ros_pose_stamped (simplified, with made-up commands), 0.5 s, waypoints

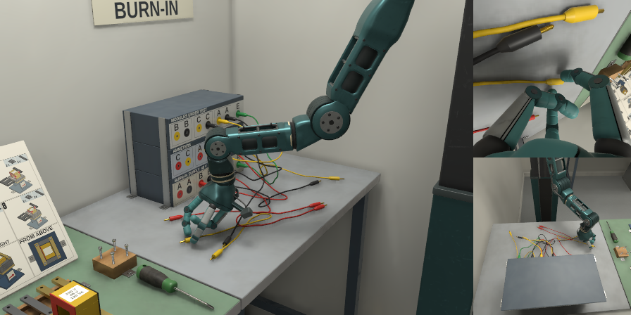R 434 288 862, 27 48 -84, 41 73 55, 35, tips 0 30 106, 21 12 151, -21 12 151. Base. Camera -256 1079 1441, 55 -77 -34, -82 -58 -1
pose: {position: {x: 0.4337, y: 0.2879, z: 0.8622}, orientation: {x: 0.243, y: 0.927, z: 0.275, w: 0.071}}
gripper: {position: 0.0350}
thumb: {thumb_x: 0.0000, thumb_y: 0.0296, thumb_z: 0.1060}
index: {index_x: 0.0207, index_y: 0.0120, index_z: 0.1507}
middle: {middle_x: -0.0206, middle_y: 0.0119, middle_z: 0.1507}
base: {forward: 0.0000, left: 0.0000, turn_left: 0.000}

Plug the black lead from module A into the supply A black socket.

pose: {position: {x: 0.4280, y: 0.2833, z: 0.8780}, orientation: {x: 0.210, y: 0.935, z: 0.278, w: 0.064}}
gripper: {position: 0.0301}
thumb: {thumb_x: 0.0000, thumb_y: 0.0295, thumb_z: 0.1061}
index: {index_x: 0.0175, index_y: 0.0103, index_z: 0.1520}
middle: {middle_x: -0.0174, middle_y: 0.0102, middle_z: 0.1521}
